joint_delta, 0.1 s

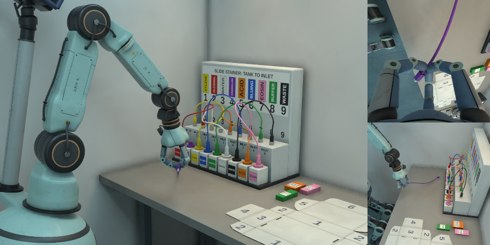R joints 7 0 128 1 27 30, 377 -53 130, 21 -4 -98, 77 -61 19, 0, tips 0 -12 131, 2 2 132, -8 5 131. Torso joints 150. Base. Camera -595 -1218 610, 63 75 -21, 76 -65 0

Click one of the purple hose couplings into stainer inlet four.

R470422570504441569501t500509495i486491488m511493491 B500500500
